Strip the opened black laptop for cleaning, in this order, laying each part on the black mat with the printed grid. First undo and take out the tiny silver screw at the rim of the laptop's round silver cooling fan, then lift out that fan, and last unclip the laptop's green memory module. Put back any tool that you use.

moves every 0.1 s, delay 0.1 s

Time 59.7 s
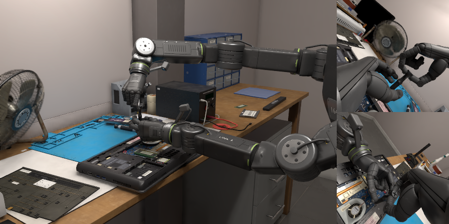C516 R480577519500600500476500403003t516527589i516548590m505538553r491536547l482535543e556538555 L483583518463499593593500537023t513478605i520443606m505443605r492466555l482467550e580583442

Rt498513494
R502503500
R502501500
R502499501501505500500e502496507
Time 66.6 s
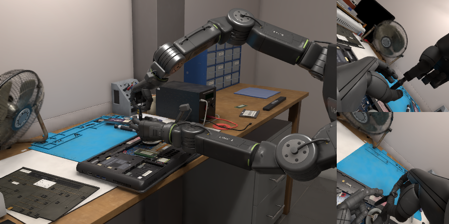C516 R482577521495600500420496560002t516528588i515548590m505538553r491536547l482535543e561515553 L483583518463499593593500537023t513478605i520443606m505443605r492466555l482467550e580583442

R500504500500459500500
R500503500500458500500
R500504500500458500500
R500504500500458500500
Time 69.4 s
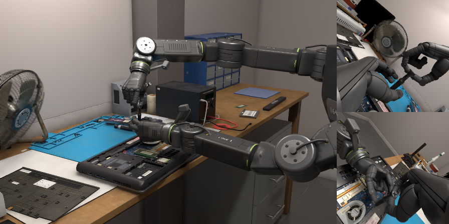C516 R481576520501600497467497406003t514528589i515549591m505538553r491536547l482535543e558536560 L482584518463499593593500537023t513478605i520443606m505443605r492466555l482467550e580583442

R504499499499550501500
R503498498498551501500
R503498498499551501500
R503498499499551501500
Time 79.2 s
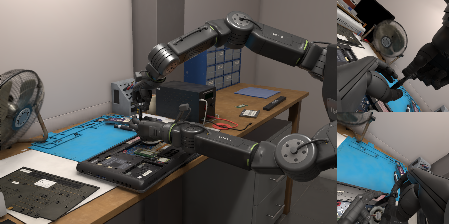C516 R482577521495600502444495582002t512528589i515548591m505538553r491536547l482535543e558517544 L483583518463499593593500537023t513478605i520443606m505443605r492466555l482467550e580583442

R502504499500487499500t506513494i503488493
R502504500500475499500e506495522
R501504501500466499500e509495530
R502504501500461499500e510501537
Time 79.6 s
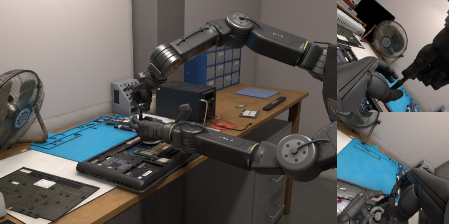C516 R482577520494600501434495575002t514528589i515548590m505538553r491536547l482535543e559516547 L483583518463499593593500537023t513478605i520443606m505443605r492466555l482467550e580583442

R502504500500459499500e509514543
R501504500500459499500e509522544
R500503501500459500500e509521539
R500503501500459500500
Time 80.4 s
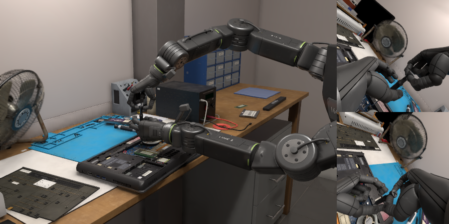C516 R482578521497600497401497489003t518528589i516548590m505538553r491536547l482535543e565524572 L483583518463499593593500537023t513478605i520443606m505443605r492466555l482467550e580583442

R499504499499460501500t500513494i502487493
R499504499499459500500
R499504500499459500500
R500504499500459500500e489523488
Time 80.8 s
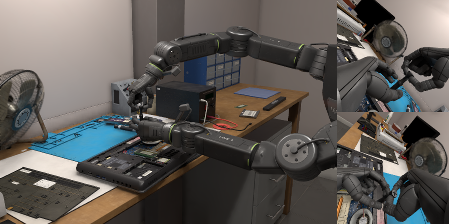C516 R481577520498600496413496451003t518528589i515548590m505538553r491536547l482535543e565530573 L483583518463499593593500537023t513478605i520443606m505443605r492466555l482467550e580583442

R500504498500459501500e485520480
R501504498499461501500e484517475
R501504498499471500500
R502503498499483500500t497513495
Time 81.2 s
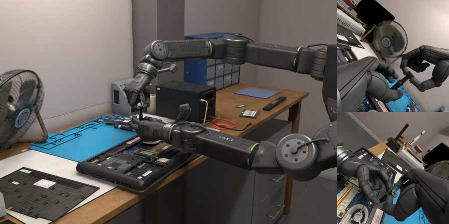C516 R481578520500600496443497418003t519528589i515548590m505538553r491536547l482535543e562536569 L483583518463499593593500537023t513478605i520443606m505443605r492466555l482467550e580583442

hold
hold
hold
hold
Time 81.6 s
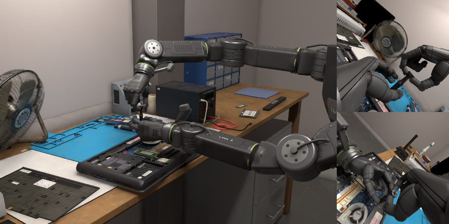C516 R481577520500600495455496411003t518528589i515548590m505538553r491536547l482535543e560537565 L483583518463499593593500537023t513478605i520443606m505443605r492466555l482467550e580583442

R501500500
R501497500
R501496500
R501495499500503500500
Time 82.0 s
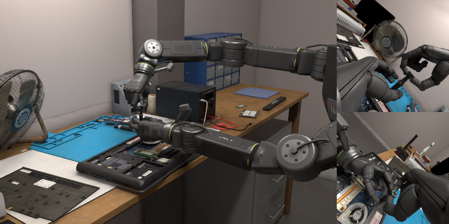C516 R481577520501600495455496411003t518528589i515548591m505538553r491536547l482535543e560537565 L483584518463499593593500537023t513478605i520443606m505443605r492466555l482467550e580583442

R501495499500516500500
R502496500500532500500
R503497501500544500500
R503498500500549500500e516473517
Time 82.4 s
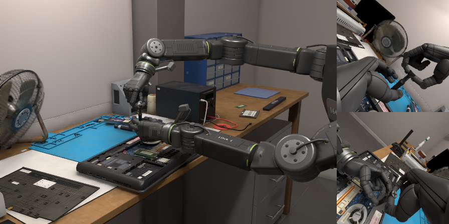C516 R481576520501600496442497418003t514528590i515548591m505538553r491536547l482535543e562535569 L482584518463499593593500537023t513478605i520443606m505443605r492466555l482467550e580583442

R503498499499551501500
R503499499499552501500
R503499499498552501500
R502498500499552501500e495476479
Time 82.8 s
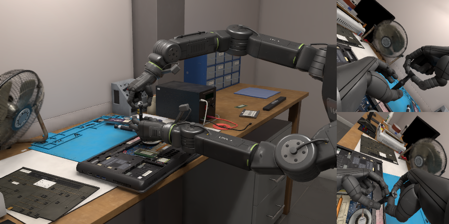C516 R481576520498600496407497462003t514528590i515548591m505538553r491536547l482535543e566526573 L482584518463499593593500537023t513478605i520443606m505443605r492466555l482467550e580583442

R502498499499552501500
R502498499500552501500
R502498499500552501500e485489460
R502499499500553501500
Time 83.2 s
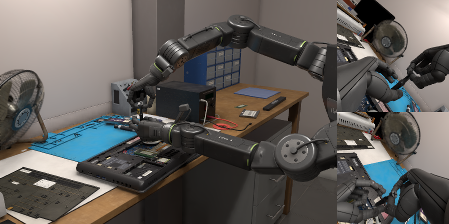C516 R482576521496600496402496520003t514528590i515548591m505538553r491536547l482535543e564519566 L482584518463499593593500537023t513478605i520443606m505443605r492466555l482467550e580583442

R503499499500553500500e483496449
R503499499501550500500e485498447
R503499498501536500500
R503500498501520500500
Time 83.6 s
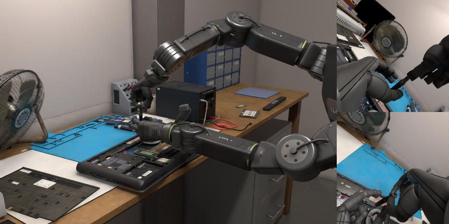C516 R482576521494600499430496571003t514528590i515548591m505538553r491536547l482535543e560516552 L482584518463499593593500537023t513478605i520443606m505443605r492466555l482467550e580583442

hold
hold
hold
hold
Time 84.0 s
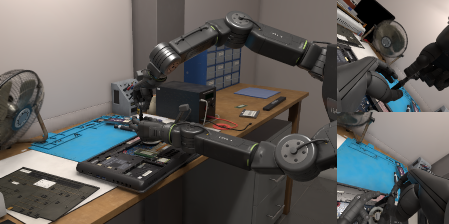C516 R482577521493600501443496582003t514528590i515548591m505538553r491536547l482535543e559517546 L482584518463500593593500537023t513478605i520443606m505443605r492466555l482467550e580583442

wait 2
R501499498
R501500497
hold
R501501498
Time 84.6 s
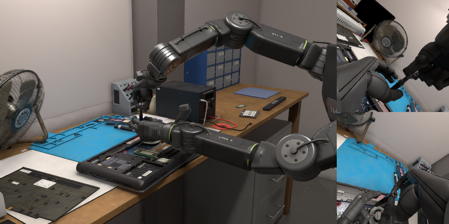C516 R482577520494600501443496582003t514528590i515548591m505538553r491536547l482535543e558517546 L482584518463499593593500537023t513478605i520443606m505443605r492466555l482467550e580583442

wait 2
R501499500
R501497500
hold
R500498499
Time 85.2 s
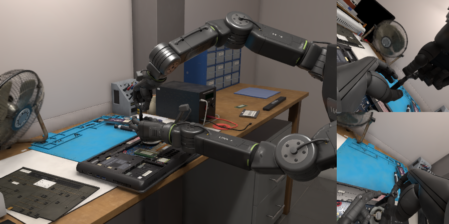C516 R482577520494600501443496582003t514528590i515548591m505538553r491536547l482535543e558517545 L482584518463499593593500537023t513478605i520443606m505443605r492466555l482467550e581583442

R500499499
R501500499
R501501500
R501501500t503513493
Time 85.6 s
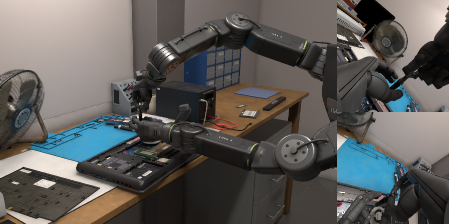C516 R482577520494600501443496582003t514528590i515548591m505538553r491536547l482535543e558517545 L482584518463499593593500537023t513478605i520443606m505443605r492466555l482467550e580583442

R501501500
hold
hold
R501499499
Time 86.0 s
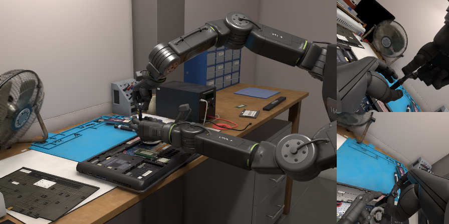C516 R482577520494600501443496582003t515528589i515548591m505538553r491536547l482535543e558517545 L482584518463499593593500537023t513478605i520443606m505443605r492466555l482467550e581583442

R502498499
R502497500
R502498501
hold
R501500500
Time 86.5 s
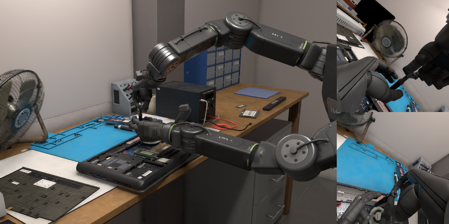C516 R482577521494600501443496582003t515528589i515548591m505538553r491536547l482535543e558517546 L482584518463499593593500537023t513478605i520443606m505443605r492466555l482467550e580583442

hold
R501501499
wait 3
R501499500
R501497500
R501497501
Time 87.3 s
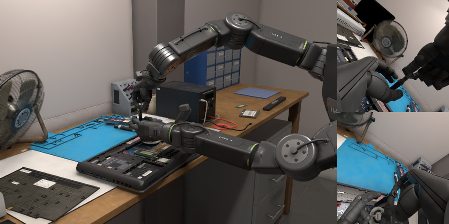C516 R482577521494600501443496582003t515528589i515548591m505538553r491536547l482535543e558517546 L482584518463499593593500537023t513478605i520443606m505443605r492466555l482467550e581583442

hold
R502499501
R502500500
R501501500
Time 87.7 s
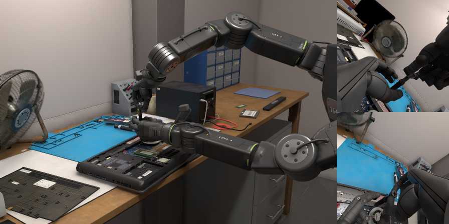C516 R482577521494600501443496582003t515528589i515548591m505538553r491536547l482535543e558517546 L482584518463499593593500537023t513478605i520443606m505443605r492466555l482467550e580583442

R501501499
hold
hold
hold
R501501500
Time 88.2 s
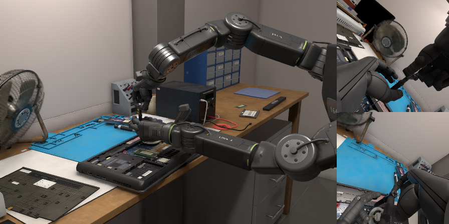C516 R482577521494600501443496582003t515528589i515548591m505538553r491536547l482535543e558517546 L482584518463499593593500537023t513478605i520443606m505443605r492466555l482467550e580583442

R501503500
R501504500
R502504499500498500500
R501504499500487499500t501512495e503498508
R501503498501475499500e506496518
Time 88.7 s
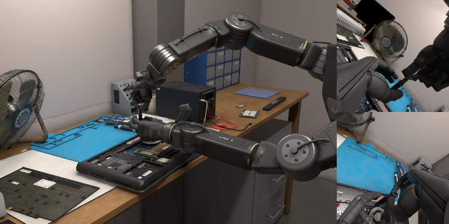C516 R482577521493600501443496582002t515528589i515548591m505538553r491536547l482535543e558518546 L483583518463499593593500537023t513478605i520443606m505443605r492466555l482467550e581583442

R501503499501466499500
R501504499501461499500
R502503499501460499500e510509538
R502503499501461499500
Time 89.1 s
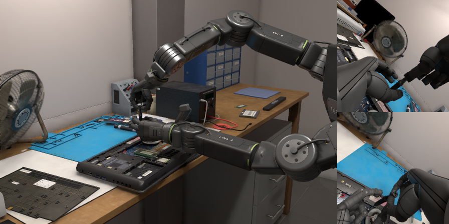C516 R482578521494600500420496560002t516528589i515548591m505538553r491536547l482535543e561516554 L483583518463499593593500537023t513478605i520443606m505443605r492466555l482467550e580583442

R502503499500472500500
R501503500500484500500
hold
hold
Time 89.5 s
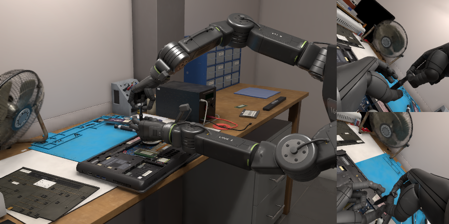C516 R482577521495600499404495528003t517528589i515548591m505538553r491536547l482535543e563518564 L483583518463499593593500537023t513478605i520443606m505443605r492466555l482467550e580583442

hold
hold
R501503499500487500500
R500503499500474500500
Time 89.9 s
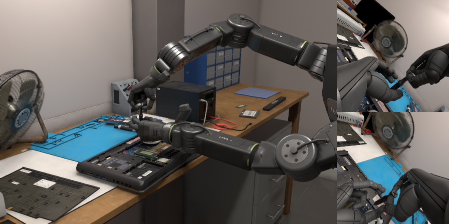C516 R482577521495600499404496527003t517528589i515548591m505538553r491536547l482535543e563519564 L483583518463499593593500537023t513478605i520443606m505443605r492466555l482467550e580583442

R500504500500464500500
R500503500500461500500e505514519
R500503500500460500500
R499503500500461500500
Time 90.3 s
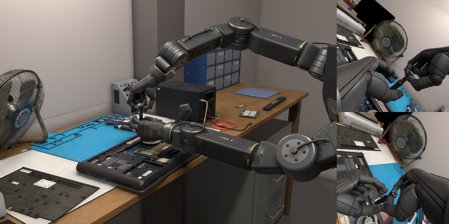C516 R482578521496600497400496495003t517528589i515548590m505538553r491536547l482535543e565522570 L483583518463499593593500537023t513478605i520443606m505443605r492466555l482467550e580583442

R499503500500472500500
R500503500499484501500
R501503500t498512495i503487492
R501503500500498500500
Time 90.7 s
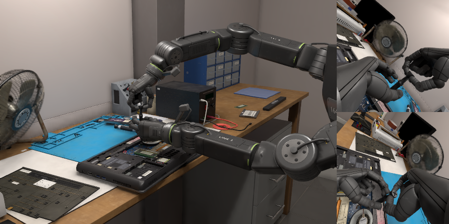C516 R481577521497600496408496461003t517528589i515548590m505538553r491536547l482535543e566526573 L483584518463500593593500537023t513478605i520443606m505443605r492466555l482467550e580583442

R501503500
hold
hold
R501503499500487500500
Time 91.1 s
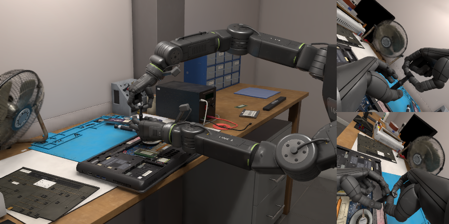C516 R481577521497600496409496460003t517527589i516548590m505538553r491536547l482535543e566526573 L483583518463499593593500537023t513478605i520443606m505443605r492466555l482467550e580583442

R501503499500474500500
R500503499500464500500
R500503499500461500500
R500503498500459500500
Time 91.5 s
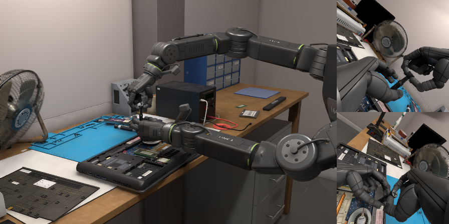C516 R481577520498600496419496441003t517527589i516548590m505538553r491536547l482535543e565530573 L483583518463499593593500537023t513478605i520443606m505443605r492466555l482467550e580583442

R501503498500461500500
R501503498499471500500
hold
R502503499
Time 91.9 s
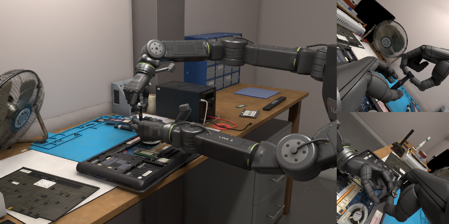C516 R481577520500600495451496413003t517527589i516548590m505538553r491536547l482535543e560537567 L482584518463499593593500537023t513478605i520443606m505443605r492466555l482467550e580583442

hold
hold
hold
R501504499501493500500
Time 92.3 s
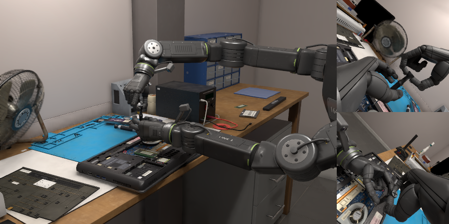C516 R481577520501600495455496411003t517527589i516548590m505538553r491536547l482535543e560538565 L483583518463499593593500537023t513478605i520443606m505443605r492466555l482467550e580583442

R501503499501487500500
R501501499501488500500
R501499500500495500500
R502498500500513500500e505492513
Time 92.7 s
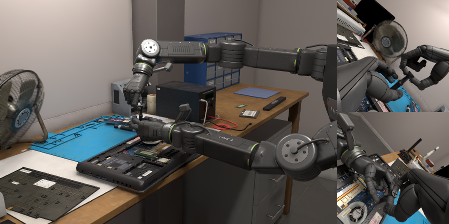C516 R481577520501600495464496407003t517527589i516548590m505538553r491536547l482535543e558538562 L483583518463499593593500537023t513478605i520443606m505443605r492466555l482467550e580583442

R503499500500530500500t498513495i503487493
R504499499500542500500
R505499498500547501500
R504499498499548501500
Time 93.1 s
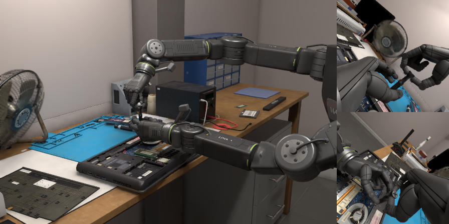C516 R481577520501600496442497419003t514527589i515548590m505538553r491536547l482535543e562534569 L482584518463499593593500537023t513478605i520443606m505443605r492466555l482467550e580583442

R502500498499549501500e509468503
R501500499499549501500
R501500499499549501500
R501500500500549501500t504513494e495484482
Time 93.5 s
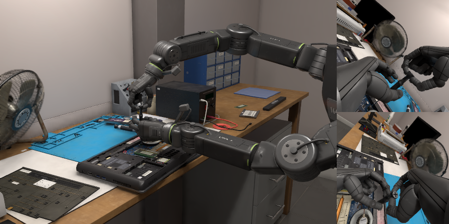C516 R482577520498600497408497461003t511528590i515548590m505538553r491536547l482535543e566525572 L483583518463499593593500537023t513478605i520443606m505443605r492466555l482467550e580583442

R501500500500550501500
R501500500500550501500
R501500499500550500500
R501500499501550500500e484495457
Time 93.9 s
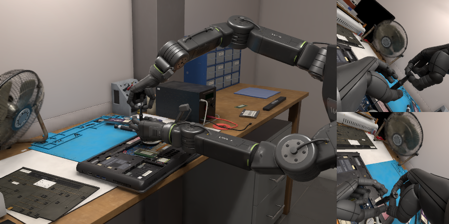C516 R482577520496600498403496523002t511528589i515548591m505538553r491536547l482535543e563519563 L482584518463499593593500537023t513478605i520443606m505443605r492466555l482467550e580583442

R502500499501551500500e484496451
R502500499501551500500e485495444
R502500499501548500500t506514493e488496441
R502499498501534500500
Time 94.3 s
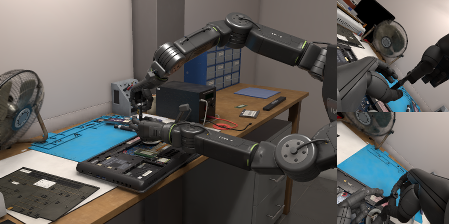C516 R482577521495600500426496567002t511528589i515548591m505538553r491536547l482535543e560517552 L483584518463499593593500537023t513478605i520443606m505443605r492466555l482467550e580583442

R502499497501519500500
hold
hold
hold
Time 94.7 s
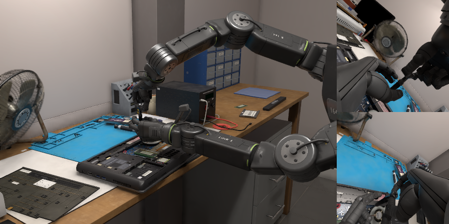C516 R482577520495600502448495586003t513528589i515548591m505538553r491536547l482535543e558517541 L482584518463499593593500537023t513478605i520443606m505443605r492466555l482467550e580583442

hold
R502501500
R502503500
R502504500i503488493
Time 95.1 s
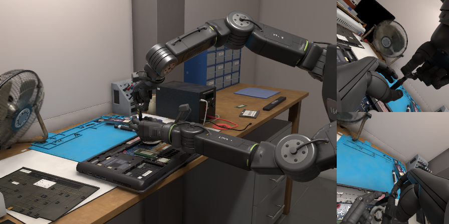C516 R482577520495600503449495586003t513528589i515548591m505538553r491536547l482535543e558517541 L482584518463499593593500537023t513478605i520443606m505443605r492466555l482467550e580583442

R501504499500498500500
R501504499500488499500
R501504500500476499500e506494521
R502504501500466499500t503513494e509491531
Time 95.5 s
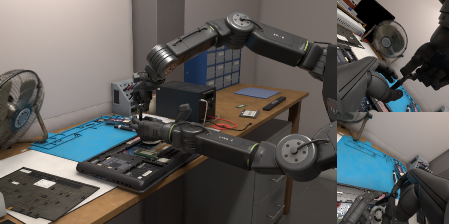C516 R482577520495600502446495584002t514528589i515548590m505538553r491536547l482535543e558517542 L483583518463499593593500537023t513478605i520443606m505443605r492466555l482467550e580583442

R502504501500462500500e510497538
R502504501499460500500e509510545
R501503501499460500500e509517546
R500503501500460500500
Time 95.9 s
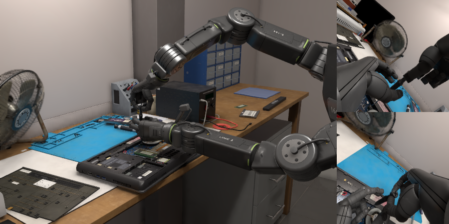C516 R482578520495600500418495557002t515528588i515548590m505538553r491536547l482535543e561515554 L483583518463499593593500537023t513478605i520443606m505443605r492466555l482467550e580583442

R500503501500460500500
R500503500500460500500
R500503500500459500500
R500503500500459500500
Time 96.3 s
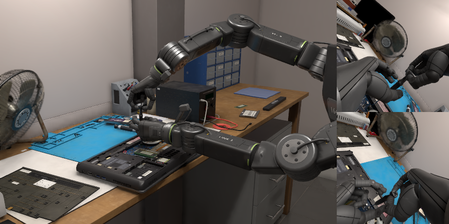C516 R482578520496600498401496509003t517528589i515548590m505538553r491536547l482535543e565520568 L483583518463499593593500537023t513478605i520443606m505443605r492466555l482467550e580583442

R500503500500462500500
R500503501500473501500
R500503500
hold
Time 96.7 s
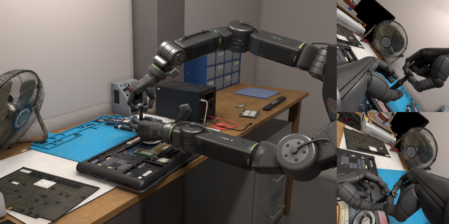C516 R482578520497600497404496473003t517528589i515548590m505538553r491536547l482535543e566524572 L483584518463500593593500537023t513478605i520443606m505443605r492466555l482467550e580583442

hold
hold
R501503500500499499500
hold
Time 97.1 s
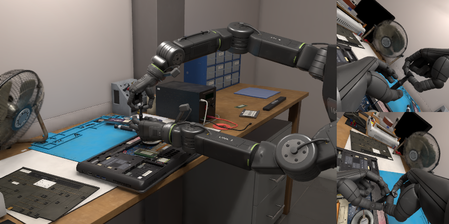C516 R481578520496600496405495469003t517528589i515548590m505538553r491536547l482535543e566525573 L483583518463499593593500537023t513478605i520443606m505443605r492466555l482467550e580583442

hold
hold
hold
R501503499500487500500
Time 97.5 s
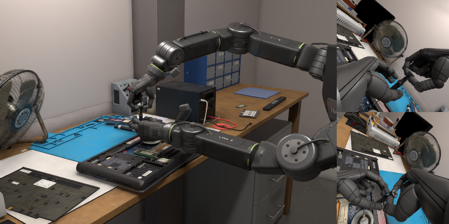C516 R481578521497600496405496468003t517528589i515548590m505538553r491536547l482535543e566525573 L483583518463499593593500537023t513478605i520443606m505443605r492466555l482467550e580583442

R501503499500474500500
R500503499500465500500
R500503500500461500500
R500503499500460500500e489522487
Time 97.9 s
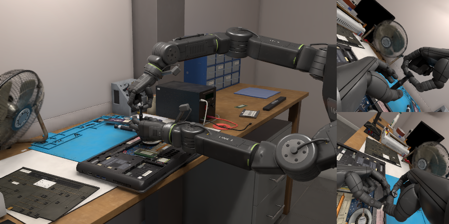C516 R481578520499600496420496440003t517528589i515548590m505538553r491536547l482535543e565531573 L483584518463500593593500537023t513478605i520443606m505443605r492466555l482467550e580583442

R500503498500460500500
R501503498500460501500
R501503498500461500500
R502503498499472500500t498513494
